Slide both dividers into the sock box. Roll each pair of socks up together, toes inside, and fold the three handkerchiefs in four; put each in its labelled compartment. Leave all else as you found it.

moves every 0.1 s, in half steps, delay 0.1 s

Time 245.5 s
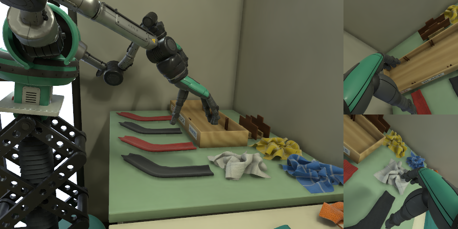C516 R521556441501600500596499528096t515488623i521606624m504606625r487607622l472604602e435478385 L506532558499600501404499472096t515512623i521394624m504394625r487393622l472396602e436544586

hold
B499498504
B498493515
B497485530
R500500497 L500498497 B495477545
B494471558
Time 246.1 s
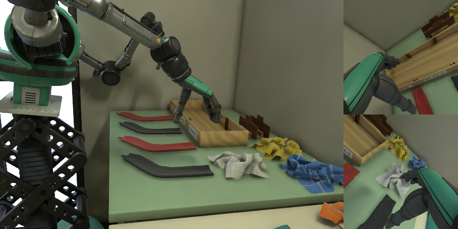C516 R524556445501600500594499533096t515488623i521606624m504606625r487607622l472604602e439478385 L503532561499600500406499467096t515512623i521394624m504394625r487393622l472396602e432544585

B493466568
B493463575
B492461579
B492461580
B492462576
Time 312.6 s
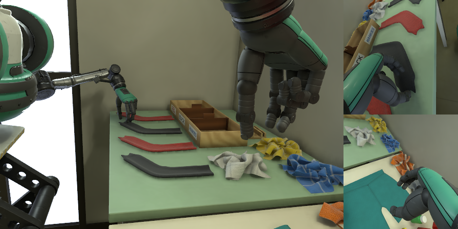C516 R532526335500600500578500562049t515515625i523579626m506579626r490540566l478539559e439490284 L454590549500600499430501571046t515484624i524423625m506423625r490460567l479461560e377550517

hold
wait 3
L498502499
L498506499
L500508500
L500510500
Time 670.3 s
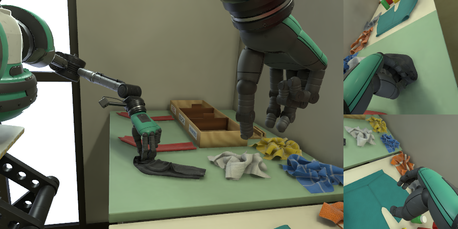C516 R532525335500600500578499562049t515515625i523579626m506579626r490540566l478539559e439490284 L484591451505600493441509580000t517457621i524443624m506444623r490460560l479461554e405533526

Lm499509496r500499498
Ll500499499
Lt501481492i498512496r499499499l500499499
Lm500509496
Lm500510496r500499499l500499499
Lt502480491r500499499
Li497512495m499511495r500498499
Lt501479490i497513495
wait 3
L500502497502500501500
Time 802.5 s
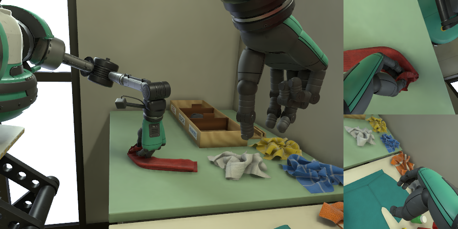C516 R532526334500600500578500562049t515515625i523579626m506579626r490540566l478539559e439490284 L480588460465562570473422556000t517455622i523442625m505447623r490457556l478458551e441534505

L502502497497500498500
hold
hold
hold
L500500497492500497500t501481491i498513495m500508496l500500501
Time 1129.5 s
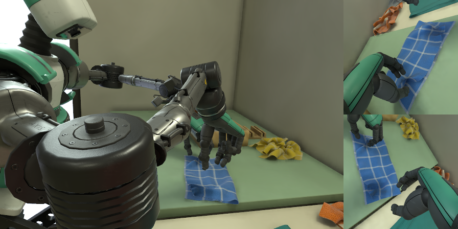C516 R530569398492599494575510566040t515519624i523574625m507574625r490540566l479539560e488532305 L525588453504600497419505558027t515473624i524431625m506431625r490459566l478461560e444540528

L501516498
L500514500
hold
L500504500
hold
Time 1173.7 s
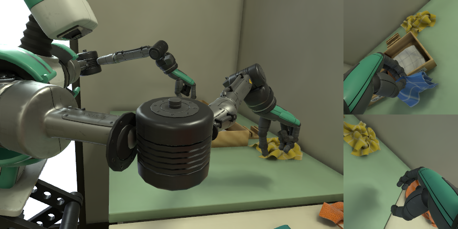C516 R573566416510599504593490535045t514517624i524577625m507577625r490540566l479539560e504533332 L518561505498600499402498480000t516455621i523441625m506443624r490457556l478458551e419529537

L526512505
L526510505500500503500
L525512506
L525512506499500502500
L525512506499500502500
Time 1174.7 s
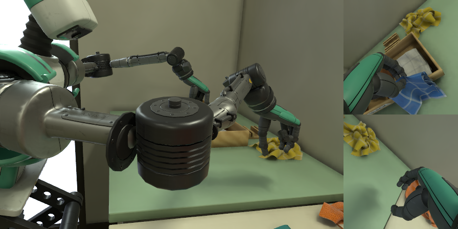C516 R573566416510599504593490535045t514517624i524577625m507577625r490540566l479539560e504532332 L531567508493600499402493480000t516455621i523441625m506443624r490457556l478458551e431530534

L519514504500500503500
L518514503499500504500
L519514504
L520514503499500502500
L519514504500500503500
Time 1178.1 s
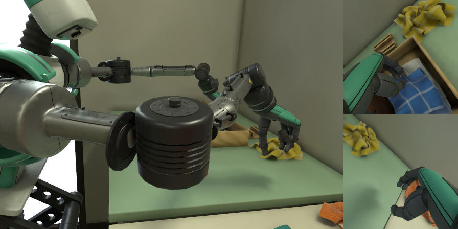C516 R573566416510599504593490535045t514517624i524577625m507577625r490540566l479539560e503532332 L552582511485599497403485480000t516455621i523441625m506443624r490457556l478458551e452534524

L511506498500500497500
L511504498
L510504500501500496500
L509504502502500494500
L509504502502500494500
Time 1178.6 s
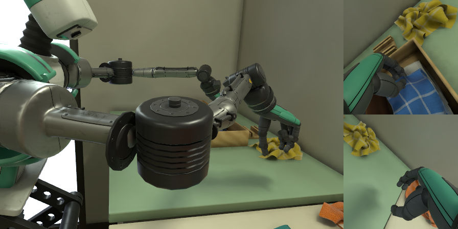C516 R573566416510599504593490535045t514517624i524577625m507577625r490540566l479539560e503532332 L555583511487599497403487480000t516455621i523441625m506443624r490457556l478458551e454535523

L509504502502500494500
L512504501
L510504503502500494500
L510502503502500494500
L509502502502500494500
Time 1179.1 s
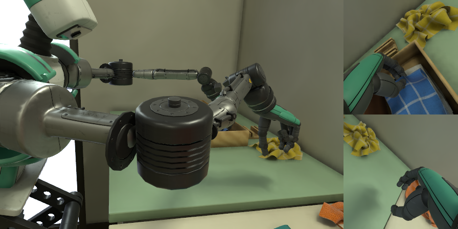C516 R573566416510599504593490535045t514517624i524577625m507577625r490540566l479539560e503532332 L558584511492600498402491480000t516455621i523441625m506443624r490457556l478458551e454536523

L510504500499500494500
L510504500499500494500
L507504500501500496500
hold
L500500500
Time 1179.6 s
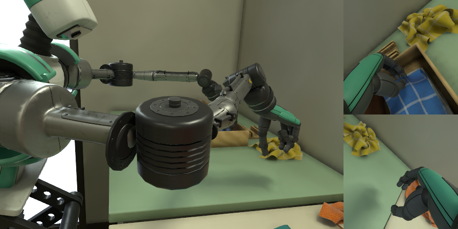C516 R573566416510599504593490535045t514517624i524577625m507577625r490540566l479539560e503532332 L560585512496600499402496480000t516455621i523441625m506443624r490457556l478458551e455537523

hold
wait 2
L498498499501500498500t501493497
L497496500t500501500i500503499m500501499r500500503l500500501
L496496499501500496500t499510502i501497500m500495500r500502508l501502505
L496496499t499512503i501497501m500495501r500502506l501502508
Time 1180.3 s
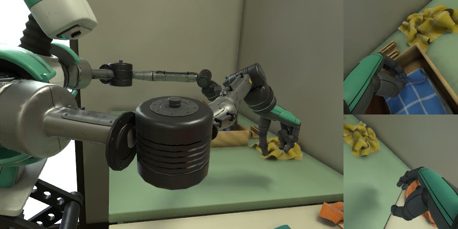C516 R573566416510599504593490535045t515517624i524577625m507577625r490540566l479539560e503532332 L560585512497600500402497480000t516456622i523442624m506443624r490458558l478458552e454537523

L496498499501500496500t499515502i501492501m500491501r500501503l501502506
L497496498t500507501i500497501m500496501r500500502l500501504
L498492499501500496500t500506500i500495500m500495500
L500486500501500496500i500498500m500498500r500500502
L502482501502500494500t500504500i500496500m500497500r500500502
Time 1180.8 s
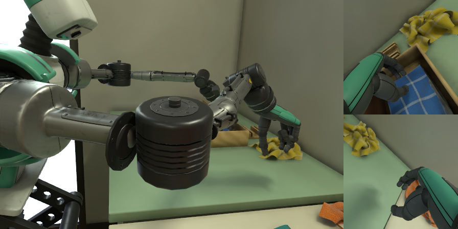C516 R573566416510599504593490535045t514517624i524577625m507577625r490540566l479539560e503532332 L560584511501600500402501480022t515471624i524435625m506434625r490459564l478461560e452537524

L500482500
L497474500t500503500i500497500m500497500
L496466499t500503500i500498500m500497500
L497458498i500498500e499480502
L497458498t500503500i500497500m500497500
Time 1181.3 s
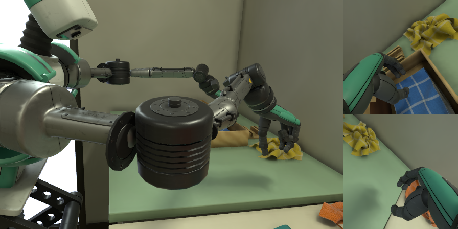C516 R573566416510599504593490535045t514517624i524577625m507577625r490540566l479539560e503532332 L560578511503600501402503480031t515476624i524430625m506430625r490459566l478461560e451536525

L497456498i500498500m500498500
L492460497t500503500i500497500m500497500
L477466491
L461474486t501503500i500497500m500498500
L450478483
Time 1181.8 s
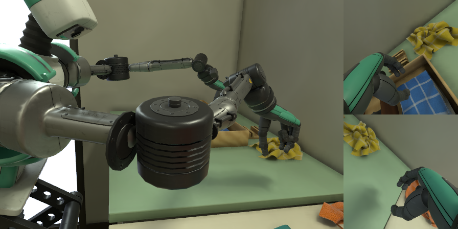C516 R573566416510599504593490535045t514517624i524577625m507577625r490540566l479539560e503532332 L557568510503600501402503480038t514479624i524427625m506426625r490459566l478461560e450532526

L450478483t500503500i500498500m500497500
L451478482m500498500
L454480481500500500500
L470488487
hold
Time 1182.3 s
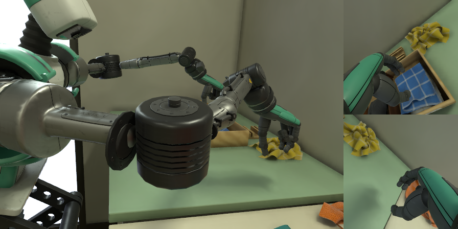C516 R573566416510599504593490535045t514517624i524577625m507577625r490540566l479539560e503532332 L545563506504600501402504480043t515482624i524424625m506424625r490459566l478461560e442531531

hold
hold
hold
R507504525502498494500t500497500i500502500m500502500
R512508551504496491500
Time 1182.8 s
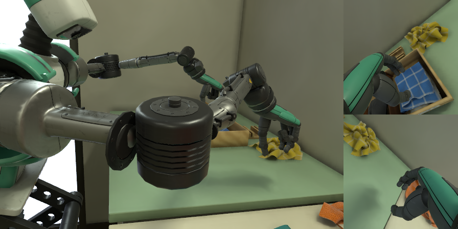C516 R573566416510599504593489535045t514517624i524577625m507577625r490540566l479539560e503532332 L544563505504600501402504480043t515483624i524424625m506424625r490459566l478461560e441531531

R517512567504494488500t501495500i500504500m500504500
R519510569505494486500t501498500i500502500m500502500 L499500502
R517512567505494486500t500495500i500505500m500505500
R517512565507494488500t500498500i500502500m500502500e508506546
R517512565507494488500t500494500i500506500m500505500 Le500494500
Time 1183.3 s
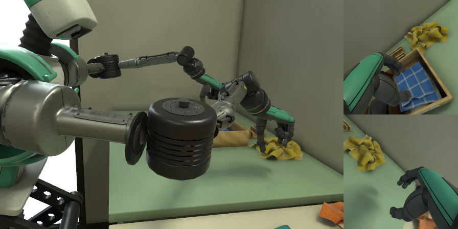C516 R578569432519598508590479539056t515511624i524582625m507582625r490540566l479539560e506535342 L544563505504600501402504480043t515483624i524424625m506424625r490459566l478461560e441531531

R518510566507494488500t500498500i500502500m500502500
R517512567505494486500t500494500i500506500m500506500
R517514565505496486500t500498500i500502500m500502500
R516514556507496488500t500495500i500505500m500505500
R514516548506494489500t500498500i500502500m500502500
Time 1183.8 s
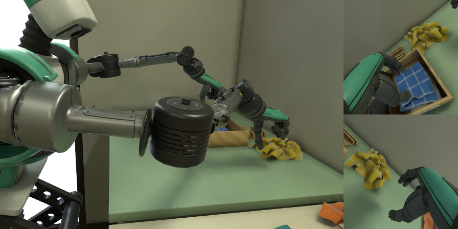C516 R583572449529595514585468542067t515506624i524588626m507588625r490540566l479539560e507537356 L544563505503600501402504480043t515483624i524424625m506424625r490459566l478461560e440530531

R513516542506494489500t500496500i500504500m500504500
R513516542506496489500
R513516542507496490500t500496500i500503500m499504500
R513518542506496492500i500502500
R513516542504494491500t500497500i500503500m500503500
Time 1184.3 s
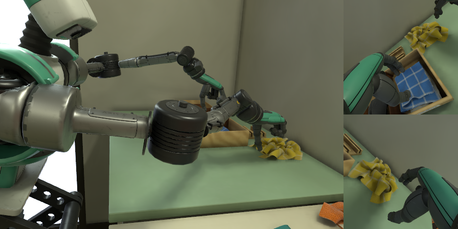C516 R587576460535592519580460544077t515501624i524593626m506593626r490540566l479539560e506541366 L544563505504600501402504480043t515483624i524424625m506424625r490459566l478461560e440530531

R512516541506494489500t500497500i500503500m500503500
R512518541506496489500i500503500
R511516538506496492500
R508508526
R503502510
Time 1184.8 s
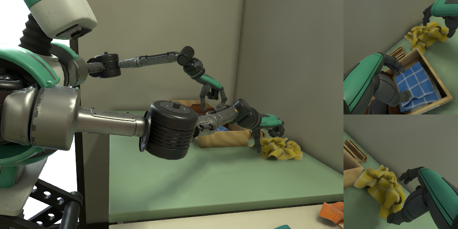C516 R590580470541588525575452545084t515497624i524597626m506596626r490540566l479539560e503544377 L544563505503600501402504480043t515483624i524424625m506424625r490459566l478461560e440530531

R500500500501500498500
hold
hold
R500498500
R503502502
R508508509
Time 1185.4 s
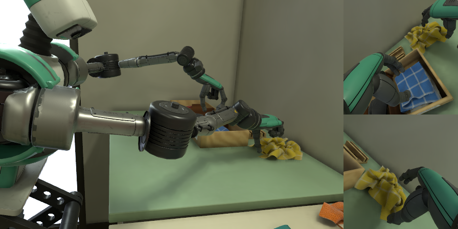C516 R591580471541588525575452545084t515497624i524597626m506596626r490540566l479539560e502544379 L544563505504600501402504480043t515483624i524424625m506424625r490459566l478461560e440530531

R510514513
R512514514
R510514510
R507510508
R505508504
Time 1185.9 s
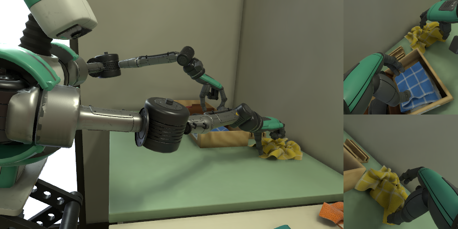C516 R593583473541588525575452545084t515497624i524597626m506596626r490540566l479539560e499544387 L544563506503600501402504480043t515483624i524424625m506424625r490459566l478461560e440530531

R505506504
R504506501
hold
hold
R500500500
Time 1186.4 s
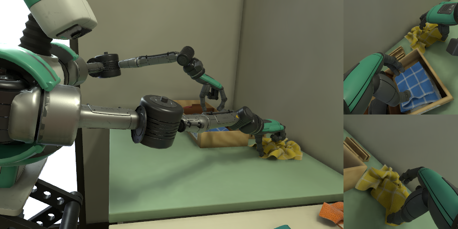C516 R594585474541588525575452545084t515497624i524597626m506596626r490540566l479539560e496544392 L544563505504600501402504480043t515483624i524424625m506424625r490459566l478461560e440530531

Rt500499500
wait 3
R500502500
R500504500
hold
hold
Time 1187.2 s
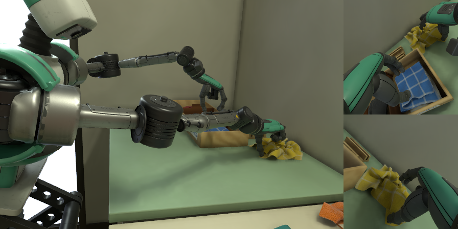C516 R594585474541588525575452545084t515497625i524597626m506596626r490540566l479539560e496544392 L544563505504600501402504480043t515483624i524424625m506424625r490459566l478461560e440530531

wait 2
R500506500t501498500
Rt501498499
Rt501497499
Rt502497499
R503504500t502496500
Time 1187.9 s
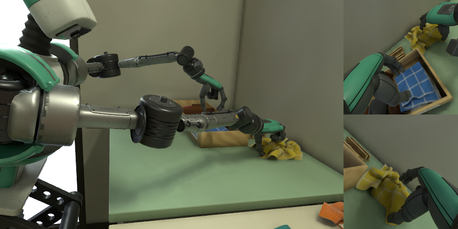C516 R594585474541588525575452545083t514498624i524597626m506596626r490540566l479539560e496544392 L544563505504600501402504480043t515483624i524424625m506424625r490459566l478461560e440530531

hold
hold
Rt501496499
R497506498501498498500
R488506489501494498500
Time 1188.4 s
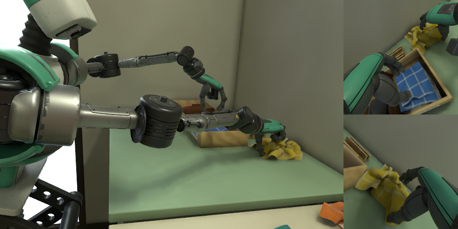C516 R594585474541588525575452546084t515498625i524597626m506596626r490540566l479539560e496544392 L544563505504600501402504480043t515483624i524424625m506424625r490459566l478461560e440530531

R483504480500492500500t502495499
R482504474499492502500t501494499
R481506476499490502500
R479506477500490500500t499495499
R479506477500490500500
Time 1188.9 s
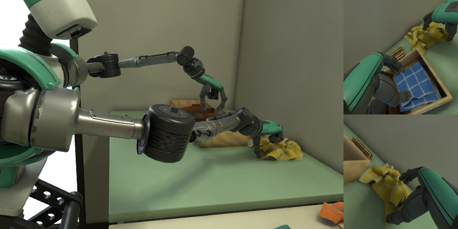C516 R590585470539588527572452550084t517497624i524597626m506596626r490540566l479539560e502547378 L544563505504600501402504480043t515483624i524424625m506424625r490459566l478461560e440530531

R481506476499490502500
R482508477499490502500t499495499
R482506477499490502500t498495499
R479506477500490500500
R481506476500490500500
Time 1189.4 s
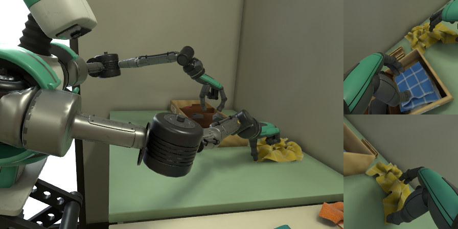C516 R585585465536588530568453557084t516497624i524597626m506596626r490540566l479539560e504548367 L544563505504600501402504480043t515483624i524424625m506424625r490459566l478461560e440530531

R481506476499490502500t499495499
R481506476499490502500
R479506477499490502500
R479506477500490500500
R479506477500490500500
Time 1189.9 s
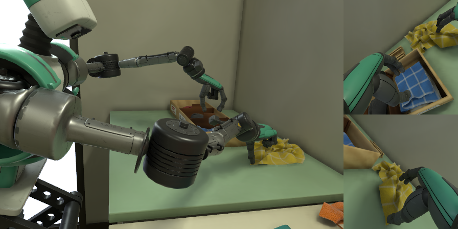C516 R580586460533589532563454562085t514497624i524597626m506596626r490540566l479539560e505547357 L544563505504600501402504480043t515483624i524424625m506424625r490459566l478461560e440530531

R479506475500490503500
R479506475500490503500
R479506477499492502500t501495500
R479506477499490502500
R479508477499490502500
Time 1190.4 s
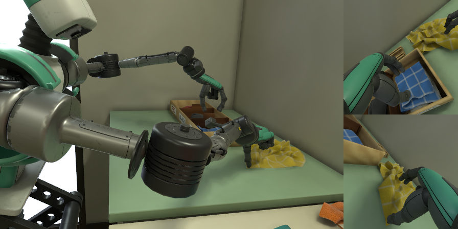C516 R575586455530589534558455567085t514496624i524597626m506596626r490540566l479539560e505546348 L544563505504600501402504480043t515483624i524424625m506424625r490459566l478461560e440530531

R479508475500490500500
R478508476500490500500t501496498
R481506476499490502500
R479506477499490502500
R479506477499490502500
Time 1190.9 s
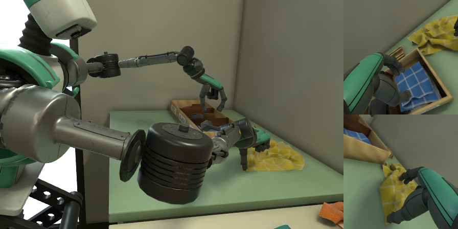C516 R569586450526590536553456572084t515497625i524597626m506596626r490540566l479539560e505544341 L544563505504600501402504480043t515483624i524424625m506424625r490459566l478461560e440530531

R478506476500490500500
R478506476500490500500
R478506476499492502500
R478506476499492502500t500496499
R479506477499490502500
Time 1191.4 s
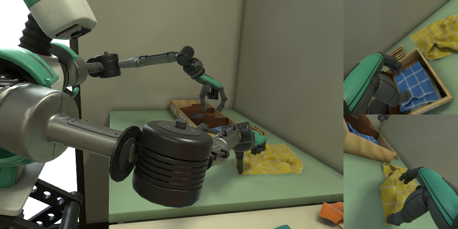C516 R564586444523590537547456577085t515496624i524597626m506596626r490540566l479539560e503541334 L544563505504600501402504480043t515483624i524424625m506424625r490459566l478461560e440530531

R483506480500492500500
Rt500496500
hold
hold
Rt500496499
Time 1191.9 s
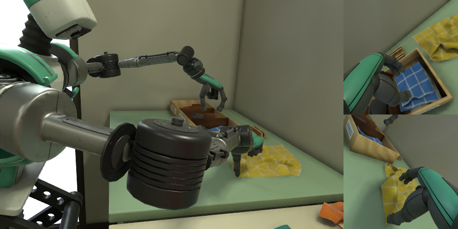C516 R560586441521590538543457579085t515497624i524597626m506596626r490540566l479539560e502539330 L544563505504600501402504480043t515483624i524424625m506424625r490459566l478461560e440530531

R500506497
R496506489
R491506481499500502500
R488506476t501496499
R488506476
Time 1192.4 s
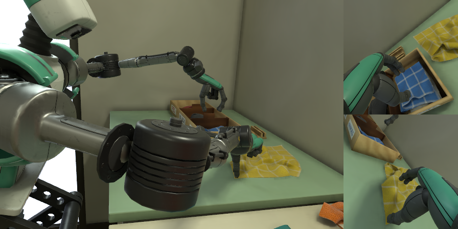C516 R559586439520591537544458579084t515497624i524597626m506596626r490540566l479539560e502539329 L544563505504600501402504480043t515483624i524424625m506424625r490459566l478461560e440530531

R487506478499498502500
R488506476
R486506475499500502500t500495500
R486506475
R485506477499500502500
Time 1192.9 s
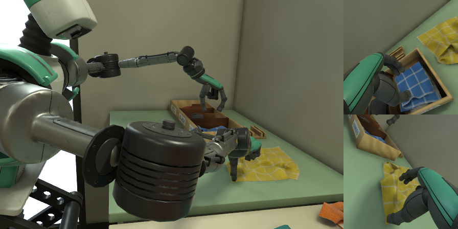C516 R556586433520591536544459580085t515497625i524597626m506596626r490540566l479539560e500538323 L544563505504600501402504480043t515483624i524424625m506424625r490459566l478461560e440530531

R488508476
R488508476499500502500
R488508476499500502500t501496499
R486508475
R486506475497500500500t501495498
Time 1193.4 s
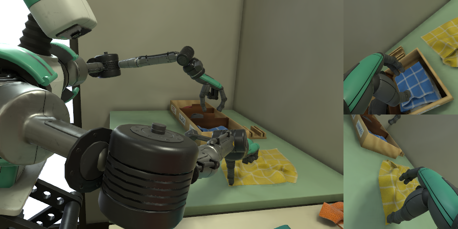C516 R553586428519592535544460581084t515497625i524597626m506596626r490540566l479539560e497537318 L544563505504600501402504480043t515483624i524424625m506424625r490459566l478461560e440530531

R486506475
R487506478499500502500
R485506477
R486506475499500502500
R486506475t500497500
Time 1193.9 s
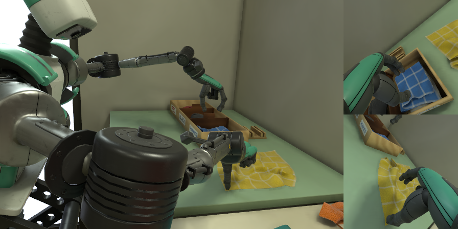C516 R550587422518592534544462581086t516496624i524597626m506596626r490540566l479539560e494537313 L544563505504600501402504480043t515483624i524424625m506424625r490459566l478461560e440530531

R488506479499500502500t499497500
R491506486t499498500
hold
Rt500498499
hold
hold
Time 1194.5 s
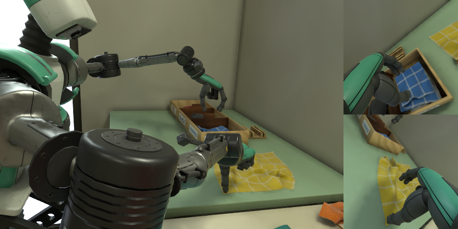C516 R547587419517593533544463582086t515496624i524597626m506596626r490540566l479539560e491536310 L544563505504600501402504480043t515483624i524424625m506424625r490459566l478461560e440530531

Rt500498500
L503500490500502497500t500501500i500498500m500499500
Rt501499500 L507502473500504493500
L511506461501506488500t500503500i500497500m500497500
Rt501499500 L512508457501506488500
Rt501499500 L512508457501506488500t500503500i500497500m500497500
